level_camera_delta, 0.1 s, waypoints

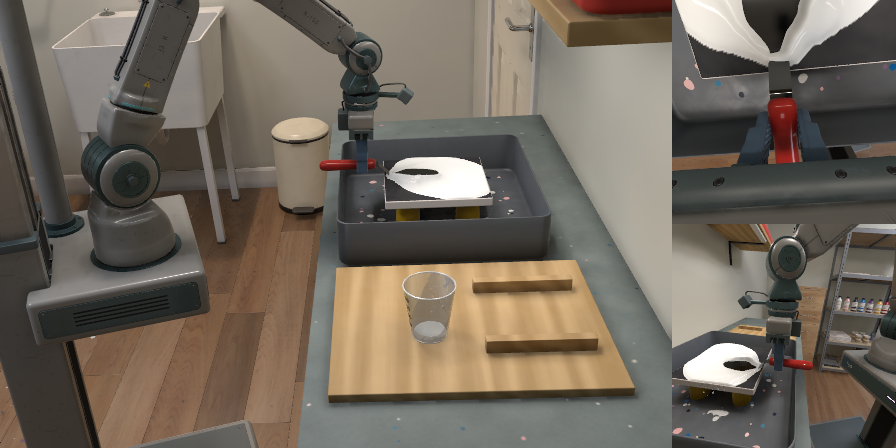R 16 627 1474, -2 100 1, -4 1 -100, 25. Base. Camera 734, -3 46 89, 100 6 0

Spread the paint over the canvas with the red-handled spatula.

R490500483500499497475 B500500499
